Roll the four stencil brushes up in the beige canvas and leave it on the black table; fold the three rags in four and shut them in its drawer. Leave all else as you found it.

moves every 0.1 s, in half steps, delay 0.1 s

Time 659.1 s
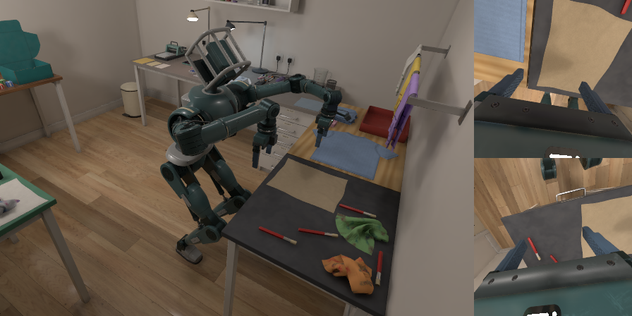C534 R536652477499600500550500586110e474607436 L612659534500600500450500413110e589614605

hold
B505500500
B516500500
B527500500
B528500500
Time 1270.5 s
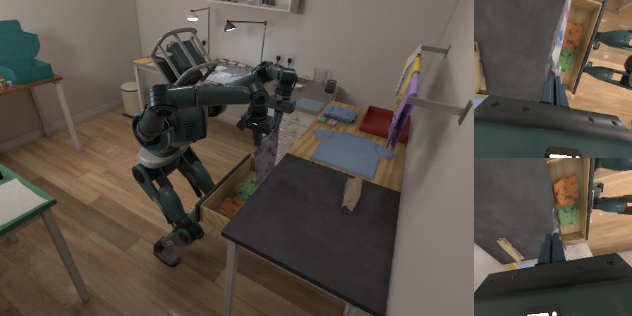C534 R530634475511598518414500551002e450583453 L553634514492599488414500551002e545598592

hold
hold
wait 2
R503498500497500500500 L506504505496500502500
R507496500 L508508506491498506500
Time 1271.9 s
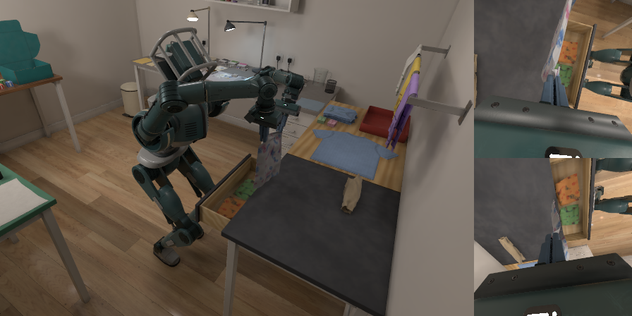C534 R536630478508599513414500551002e458582460 L558640515478590462414500551002e551610607

R509492504 L511510505488498506500
R506496502499500502500 L508508503492500504500
R504496498 L505506504498500503500
hold
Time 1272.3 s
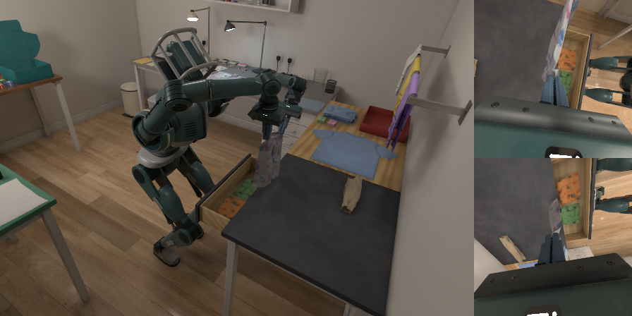C534 R538628479506599511414500551002e461582462 L560641516474585454413500550002e552613610

hold
hold
hold
hold
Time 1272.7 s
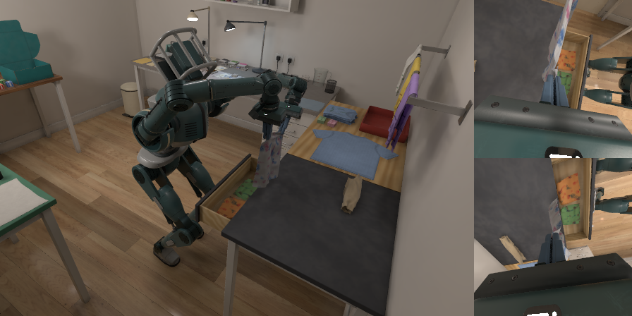C534 R539628479506599511414500551002e461582462 L560641516473585454413500550002e552613610

hold
hold
hold
hold
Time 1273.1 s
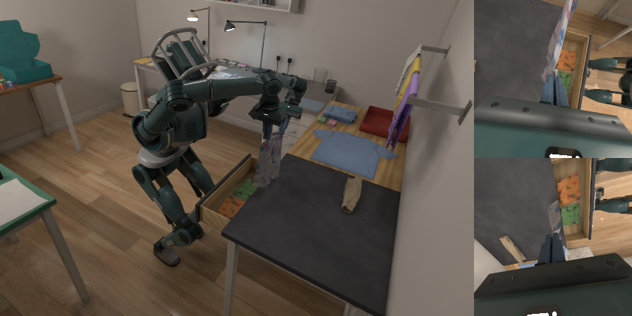C534 R539628479506599511414500551002e461582462 L560641516473585454413500550002e552613610

hold
hold
hold
hold
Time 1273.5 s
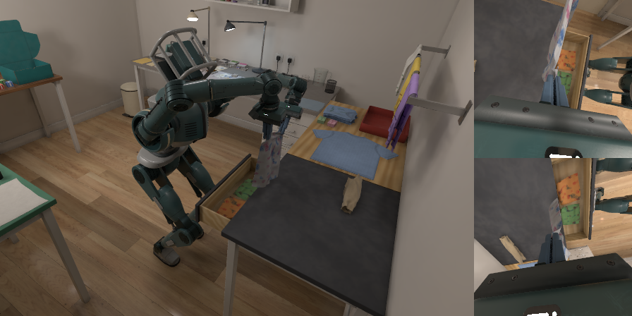C534 R539628479506599511414500551002e461582462 L560641516473585454413500550002e552613610

hold
hold
hold
hold
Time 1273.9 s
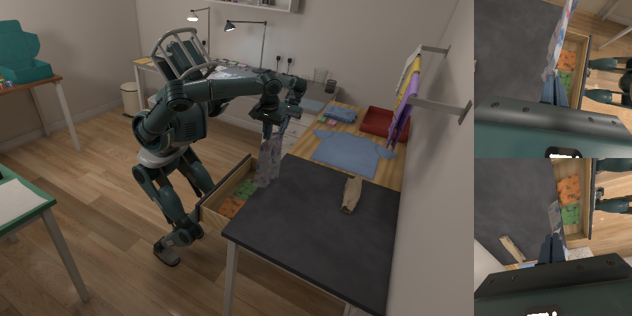C534 R539628479506599511414500551002e461582462 L560641516473585454413500550002e552613610

hold
hold
hold
hold
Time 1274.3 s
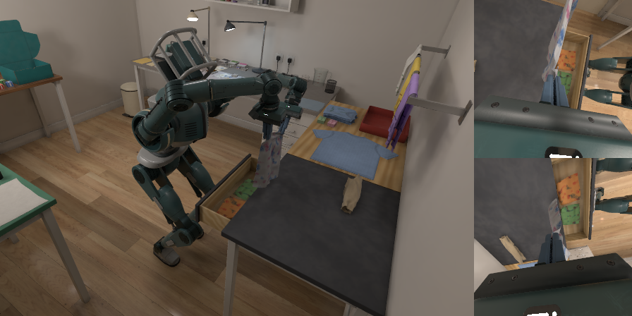C534 R539628479506599511414500551002e461582462 L560641516473585454413500550002e552613610

hold
hold
hold
hold
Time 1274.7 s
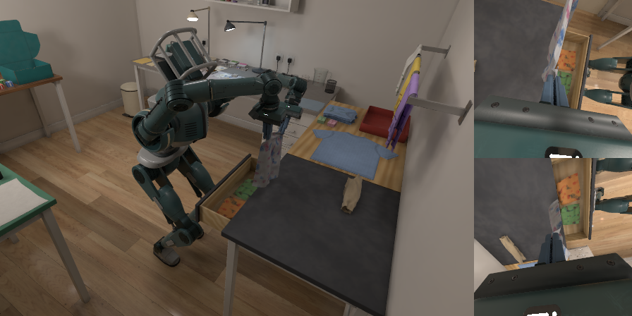C534 R539628479506599511414500551002e461582462 L560641516473585454413500550002e552613610

hold
hold
hold
hold
